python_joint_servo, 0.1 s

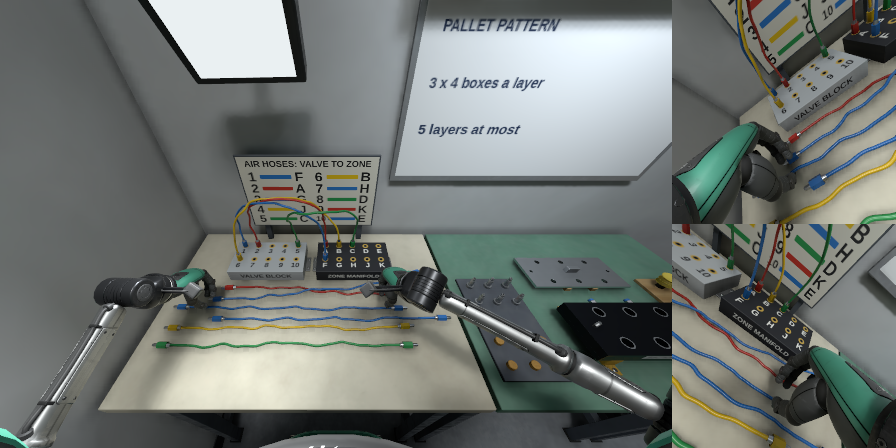R joints 23 47 -53 117 17 -68 58, 420 -136 68, -2 4 -100, 100 4 -1, 18, tips 15 30 124, 24 63 126, 6 63 126, -10 40 66, -22 39 60. L joints -12 30 11 113 33 -65 3, 415 349 70, -1 -4 -100, -100 1 1, 18, tips 15 -30 124, 23 -63 125, 7 -63 125, -10 -40 66, -21 -39 59. Torso joints 398. Base. Head 0 40. Camera 90 0 616, 76 0 -65, 0 -100 0
right.servo_j([0.400, 0.820, -0.916, 2.044, 0.291, -1.185, 1.020])
right.gripper.move(0.018)
right.move_thumb(0.015, 0.030, 0.124)
right.move_index(0.024, 0.063, 0.126)
right.move_middle(0.006, 0.063, 0.126)
right.move_ring(-0.010, 0.040, 0.066)
right.move_little(-0.022, 0.039, 0.060)
left.servo_j([-0.215, 0.523, 0.187, 1.965, 0.576, -1.138, 0.044])
left.gripper.move(0.018)
left.move_thumb(0.015, -0.030, 0.124)
left.move_index(0.023, -0.063, 0.125)
left.move_middle(0.007, -0.063, 0.125)
left.move_ring(-0.010, -0.040, 0.066)
left.move_little(-0.021, -0.039, 0.059)
torso.move(0.398)
base.move(0.000, 0.000, 0.000)
head.move(0.001, 0.699)

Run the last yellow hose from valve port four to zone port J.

right.move_index(0.024, 0.064, 0.125)
right.move_middle(0.006, 0.062, 0.125)
left.servo_j([-0.211, 0.507, 0.193, 1.965, 0.566, -1.145, 0.031])
left.move_index(0.023, -0.064, 0.125)
